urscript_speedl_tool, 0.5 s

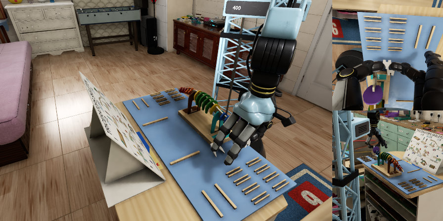R 251 435 467, 0 100 -1, -88 -1 -47, 14, tips 0 -21 158, 30 102 173, 0 16 160, -30 101 173. Base. Camera 1348, 0 56 83, 100 1 0

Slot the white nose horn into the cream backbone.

speedl(in_tool([-0.083, -0.066, -0.049, 0.00, 0.00, 0.00]), a=5)
rq_move(255)
set_thumb([0.000, 0.000, 0.000])
set_index([0.000, -0.009, 0.004])
set_middle([0.000, 0.000, 0.000])
set_ring([0.000, -0.005, 0.001])
set_base([0.000, 0.000, 0.000])
